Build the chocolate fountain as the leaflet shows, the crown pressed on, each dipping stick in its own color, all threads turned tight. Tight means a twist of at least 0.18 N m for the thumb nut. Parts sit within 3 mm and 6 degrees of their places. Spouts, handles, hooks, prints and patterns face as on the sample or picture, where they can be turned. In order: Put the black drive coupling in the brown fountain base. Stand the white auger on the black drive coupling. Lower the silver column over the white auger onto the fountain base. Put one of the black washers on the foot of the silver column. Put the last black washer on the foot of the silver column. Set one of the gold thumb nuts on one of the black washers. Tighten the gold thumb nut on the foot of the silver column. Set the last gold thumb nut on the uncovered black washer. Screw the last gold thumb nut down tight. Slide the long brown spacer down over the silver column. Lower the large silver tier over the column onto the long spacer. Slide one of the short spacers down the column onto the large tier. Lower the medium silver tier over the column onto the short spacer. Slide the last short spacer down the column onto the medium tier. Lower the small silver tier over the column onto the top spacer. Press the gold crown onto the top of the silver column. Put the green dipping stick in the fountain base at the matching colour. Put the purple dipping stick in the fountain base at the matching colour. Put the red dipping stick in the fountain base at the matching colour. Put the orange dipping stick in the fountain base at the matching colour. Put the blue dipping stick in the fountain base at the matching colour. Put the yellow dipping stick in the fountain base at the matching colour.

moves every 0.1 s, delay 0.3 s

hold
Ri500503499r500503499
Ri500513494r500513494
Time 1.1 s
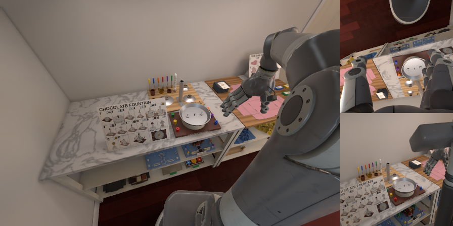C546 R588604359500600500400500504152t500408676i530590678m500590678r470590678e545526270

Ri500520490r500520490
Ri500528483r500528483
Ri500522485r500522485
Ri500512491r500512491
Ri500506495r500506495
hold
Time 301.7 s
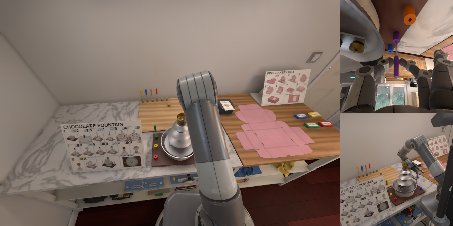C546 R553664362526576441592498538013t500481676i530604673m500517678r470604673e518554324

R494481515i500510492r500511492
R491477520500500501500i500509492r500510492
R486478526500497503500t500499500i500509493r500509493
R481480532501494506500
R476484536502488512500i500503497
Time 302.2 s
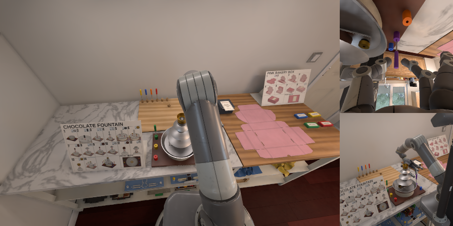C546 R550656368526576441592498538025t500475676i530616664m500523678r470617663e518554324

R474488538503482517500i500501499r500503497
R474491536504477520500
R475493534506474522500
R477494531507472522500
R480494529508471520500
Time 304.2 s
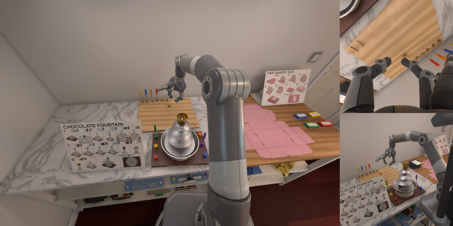C546 R506643430483597518417476551026t500474676i530625657m500523678r470622659e536551324

R479501527522471496500
R478503530523472495500
R476504532523473494500
R474504533521476493500
R474505534519481494500
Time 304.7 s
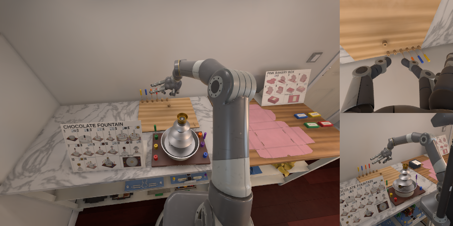C546 R495643445471587540404474487026t500474676i530625657m500523678r470622659e542553327

R477507531515486495500
R480508527511491496500
R483509521507495498500
R487509515504497500500
R492508511
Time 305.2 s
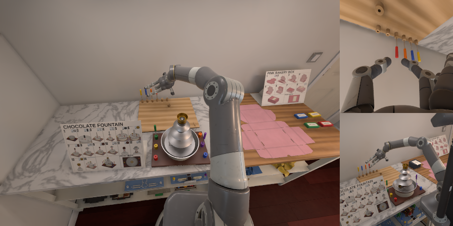C546 R482645463463576554415496448026t500474676i530625657m500523678r470622659e543565337

R495507507501500500500
R496505504
R498504502
R500502501
hold
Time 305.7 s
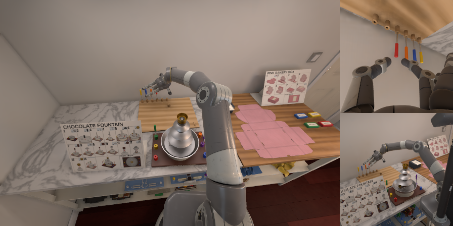C546 R476650470462573556417500444026t500474676i530625657m500523678r470622659e539574343

hold
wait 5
R499502502
R497506505
R494511508
R493514510
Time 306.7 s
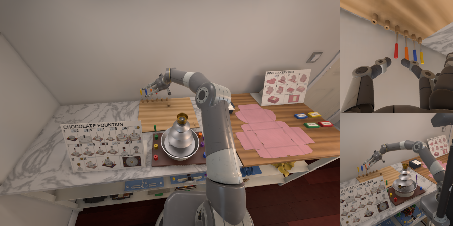C546 R476650471462573557417500444026t500474676i530625657m500523678r470622659e539575343

R494513510
R495511508
R496508506
R497505505
R498503503
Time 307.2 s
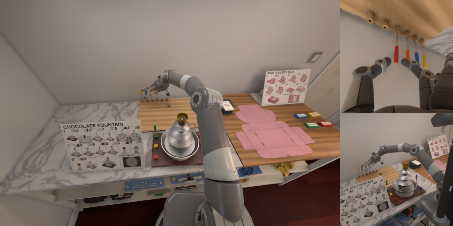C546 R473657475462573556417500444026t500474676i530625657m500523678r470622659e535583347

R498502502
hold
R499502500
R500501500
R500500500500499500500
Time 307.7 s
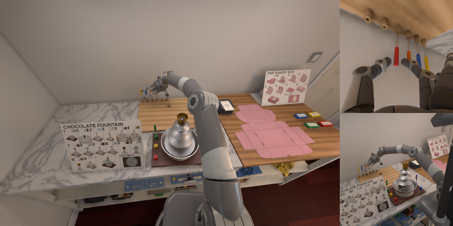C546 R471659478462573557417500444026t500474676i530625657m500523678r470622659e533587349

hold
hold
Rt500504500m500495500r500503498
hold
Rt500504500m500495500
Rt500504500m500495500
